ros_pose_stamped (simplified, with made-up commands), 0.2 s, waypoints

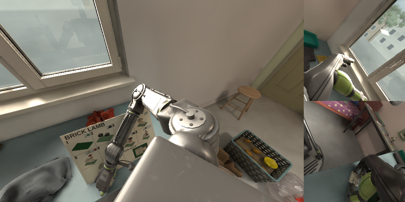R 297 -26 736, 14 2 -99, -14 99 1, 20, tips 16 19 106, 18 63 107, 6 44 74, -10 40 66, -22 39 60. L 511 204 1227, 62 -77 -12, -78 -63 -2, 96, tips 15 12 123, 21 -106 124, 4 -106 125, -13 -107 122, -28 -104 102. Head -59 44. Camera 65 -70 1422, 37 -62 -70, -86 -52 0
right_pose: {position: {x: 0.2973, y: -0.0262, z: 0.7363}, orientation: {x: -0.069, y: 0.995, z: 0.008, w: 0.069}}
right_gripper: {position: 0.0196}
right_thumb: {thumb_x: 0.0160, thumb_y: 0.0190, thumb_z: 0.1062}
right_index: {index_x: 0.0177, index_y: 0.0633, index_z: 0.1073}
right_middle: {middle_x: 0.0062, middle_y: 0.0440, middle_z: 0.0742}
right_ring: {ring_x: -0.0096, ring_y: 0.0399, ring_z: 0.0659}
right_little: {little_x: -0.0217, little_y: 0.0390, little_z: 0.0595}
left_pose: {position: {x: 0.5108, y: 0.2041, z: 1.2271}, orientation: {x: 0.672, y: -0.331, z: 0.601, w: 0.280}}
left_gripper: {position: 0.0960}
left_thumb: {thumb_x: 0.0150, thumb_y: 0.0120, thumb_z: 0.1231}
left_index: {index_x: 0.0211, index_y: -0.1056, index_z: 0.1242}
left_middle: {middle_x: 0.0040, middle_y: -0.1062, middle_z: 0.1253}
left_ring: {ring_x: -0.0126, ring_y: -0.1069, ring_z: 0.1215}
left_little: {little_x: -0.0281, little_y: -0.1044, little_z: 0.1022}
head: {pan: -1.028, tilt: 0.768}

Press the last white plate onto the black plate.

right_pose: {position: {x: 0.2974, y: -0.0260, z: 0.7360}, orientation: {x: -0.069, y: 0.995, z: 0.008, w: 0.069}}
right_gripper: {position: 0.0026}
right_thumb: {thumb_x: 0.0170, thumb_y: 0.0250, thumb_z: 0.1052}
right_index: {index_x: 0.0188, index_y: 0.0582, index_z: 0.1053}
right_middle: {middle_x: 0.0062, middle_y: 0.0440, middle_z: 0.0714}
right_ring: {ring_x: -0.0096, ring_y: 0.0397, ring_z: 0.0631}
right_little: {little_x: -0.0207, little_y: 0.0390, little_z: 0.0575}
left_pose: {position: {x: 0.5110, y: 0.2039, z: 1.2271}, orientation: {x: 0.672, y: -0.331, z: 0.601, w: 0.279}}
